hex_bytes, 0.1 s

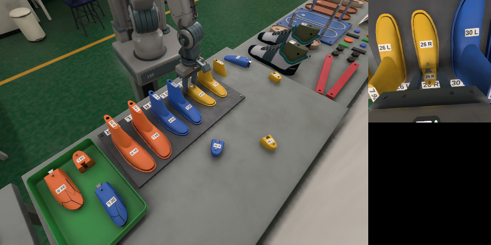R 16 539 585, -1 100 1, -72 0 -69, 38. Base. Camera 563, -1 81 59, 100 1 0

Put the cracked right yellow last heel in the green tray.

800800800800800800BF9800800800
